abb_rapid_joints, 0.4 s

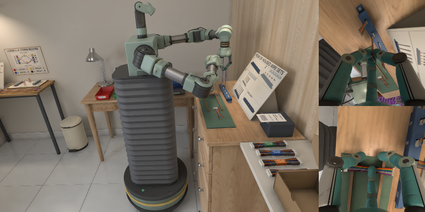R joints 65 29 -71 110 -129 92 -110, 449 -3 1003, 0 45 -89, 93 -33 -17, 30, tips 0 -23 147, 19 11 147, -20 12 146. L joints 92 16 -81 80 -133 124 22, 551 56 1114, 0 1 -100, 100 1 0, 0, tips 0 10 146, 5 -3 146, -7 -3 146. Torso joints 466. Base. Camera 228 -1411 1588, -9 89 -45, 99 5 -9
T_ROB_R: MoveAbsJ [65.4,28.5,-70.6,110.0,-129.3,92.4,-110.3], vmax, fine, tool0;
T_ROB_R: g_MoveTo 29.7;
T_ROB_R: Set_thumb [0.0,-22.9,146.5];
T_ROB_R: Set_index [19.5,11.5,146.6];
T_ROB_R: Set_middle [-20.0,11.6,146.4];
T_ROB_L: MoveAbsJ [92.0,16.1,-81.4,80.2,-132.9,123.7,21.5], vmax, fine, tool0;
T_ROB_L: g_MoveTo 0.0;
T_ROB_L: Set_thumb [0.0,9.7,146.2];
T_ROB_L: Set_index [5.3,-2.6,145.7];
T_ROB_L: Set_middle [-7.1,-3.4,145.7];
Set_torso [465.8];
Set_base [0.0,0.0,0.0];

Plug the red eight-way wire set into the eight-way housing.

T_ROB_R: MoveAbsJ [65.4,28.5,-70.6,110.0,-129.2,92.3,-110.4], vmax, fine, tool0;
T_ROB_R: Set_index [19.5,11.6,146.5];
T_ROB_R: Set_middle [-20.0,11.7,146.4];
T_ROB_L: MoveAbsJ [91.5,15.6,-81.5,80.4,-134.9,123.9,26.8], vmax, fine, tool0;
T_ROB_L: Set_thumb [0.0,-4.5,138.2];
T_ROB_L: Set_index [-2.1,6.2,139.7];
T_ROB_L: Set_middle [3.2,6.4,137.6];
